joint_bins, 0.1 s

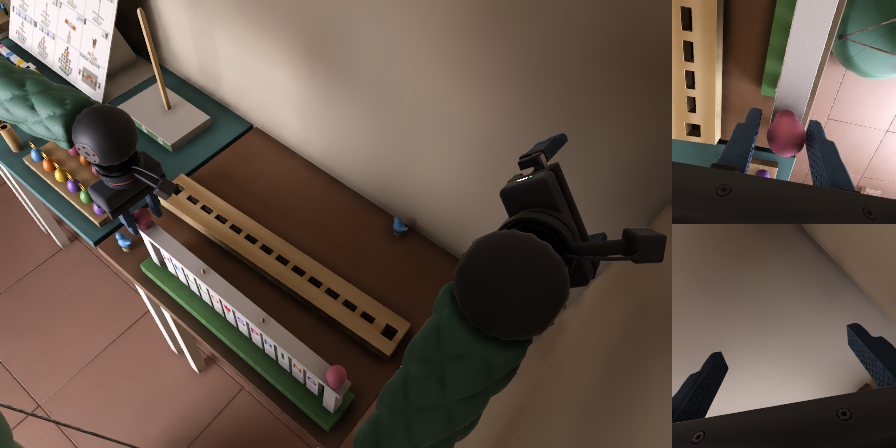R joints 14 10 11 137 14 -80 41, 706 -354 498, 95 -1 -32, -21 -77 -61, 110. L joints 48 59 -81 133 55 -84 -16, 477 219 166, 0 -1 -100, -100 0 0, 41. Torso joints 901. Camera 257 -351 919, 47 33 -82, 63 -78 5

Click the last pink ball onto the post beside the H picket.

128 128 128 128 128 128 128 255 128 128 128 128 128 128 128 116 128
